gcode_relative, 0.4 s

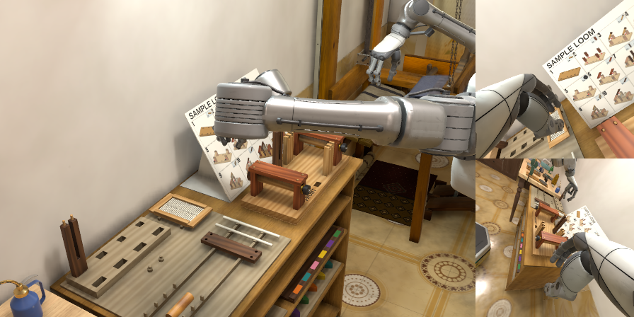R 648 -269 1003, 0 0 -100, 12 99 0, 43, tips 14 21 134, 25 80 136, 7 80 135, -11 43 71. L 639 351 979, 10 4 -99, -92 -37 -11, 23, tips 15 -31 134, 26 -71 135, 7 -70 135, -11 -43 71. Base. Camera -424 1069 1678, 71 -49 -51, -58 -82 -2

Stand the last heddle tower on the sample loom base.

T1 G91 G1 X0.0 Y0.5 Z0.1 A0.0 B0.0 C0.0 S43.2
T2 G91 G1 X-10.5 Y93.6 Z2.9 A-0.3 B-0.4 C0.4 S23.2
